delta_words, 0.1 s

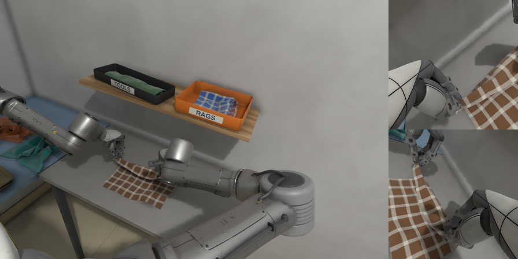R -37 653 614, -1 100 -1, -30 0 95, 0, tips 17 44 134, 25 55 136, 6 56 137, -11 51 132. L -244 653 692, 0 100 0, -45 1 -89, 0, tips 18 -46 133, 25 -59 135, 7 -58 134, -12 -54 132. Base. Camera 752, 7 57 82, 99 -13 0

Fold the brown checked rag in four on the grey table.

R left 3 down 8 near 11 tipnear 3 tipleft 1t503522491i496486494m500491496r500500500 L left 3 down 8 near 13 tipnear 3 tipleft 1t501484493i498512496m500503498
